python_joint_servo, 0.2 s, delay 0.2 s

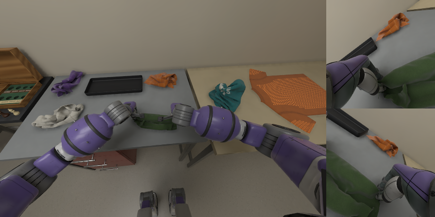R joints 57 36 -70 115 10 -83 77, 444 -91 817, 0 0 -100, 99 -12 0, 0, tips 14 38 125, 22 49 125, 6 48 126, -10 43 56. L joints 45 35 -49 111 11 -76 55, 471 124 818, 0 0 -100, -100 -1 0, 0, tips 15 -38 125, 21 -51 126, 3 -47 125, -10 -43 56. Torso joints 465. Base. Head -5 55. Camera 142 -6 1342, 57 -5 -82, -9 -100 0
right.servo_j([1.000, 0.637, -1.216, 2.002, 0.167, -1.457, 1.346])
right.gripper.move(0.000)
right.move_thumb(0.014, 0.038, 0.125)
right.move_index(0.022, 0.049, 0.125)
right.move_middle(0.006, 0.048, 0.126)
right.move_ring(-0.010, 0.043, 0.056)
left.servo_j([0.786, 0.613, -0.853, 1.944, 0.193, -1.325, 0.953])
left.gripper.move(0.000)
left.move_thumb(0.015, -0.038, 0.125)
left.move_index(0.021, -0.051, 0.126)
left.move_middle(0.003, -0.047, 0.125)
left.move_ring(-0.010, -0.043, 0.056)
torso.move(0.465)
base.move(0.000, 0.000, 0.000)
head.move(-0.086, 0.958)

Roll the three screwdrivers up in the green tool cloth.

right.servo_j([1.008, 0.639, -1.208, 2.017, 0.178, -1.473, 1.340])
right.move_thumb(0.018, 0.065, 0.114)
right.move_index(0.020, 0.036, 0.120)
right.move_middle(0.005, 0.036, 0.119)
right.move_ring(-0.010, 0.043, 0.055)
left.servo_j([0.794, 0.615, -0.847, 1.959, 0.203, -1.344, 0.949])
left.move_thumb(0.017, -0.063, 0.114)
left.move_index(0.020, -0.037, 0.120)
left.move_middle(0.005, -0.038, 0.119)
left.move_ring(-0.010, -0.043, 0.055)
